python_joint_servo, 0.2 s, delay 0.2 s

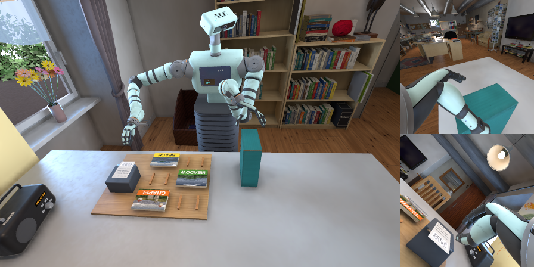R joints 17 80 -31 106 -30 -30 124, 562 -412 915, 70 3 -72, 72 4 70, 23, tips 12 22 105, 18 57 105, 4 57 106. L joints 47 -5 -8 113 20 -164 164, 531 196 1022, 64 3 -77, 5 -100 0, 81, tips 13 18 99, 17 -94 102, 4 -98 100. Torso joints 227. Base. Camera 1267 132 1494, -80 -18 -57, -17 98 -8
right.servo_j([0.296, 1.398, -0.545, 1.848, -0.515, -0.518, 2.160])
right.gripper.move(0.023)
right.move_thumb(0.012, 0.022, 0.105)
right.move_index(0.018, 0.057, 0.105)
right.move_middle(0.004, 0.057, 0.106)
left.servo_j([0.824, -0.089, -0.142, 1.979, 0.352, -2.871, 2.860])
left.gripper.move(0.081)
left.move_thumb(0.013, 0.018, 0.099)
left.move_index(0.017, -0.094, 0.102)
left.move_middle(0.004, -0.098, 0.100)
torso.move(0.227)
base.move(0.000, 0.000, 0.000)

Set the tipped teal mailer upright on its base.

right.move_thumb(0.013, 0.022, 0.105)
left.servo_j([0.766, -0.017, -0.186, 1.935, 0.350, -2.753, 2.880])
left.move_index(0.018, -0.097, 0.100)
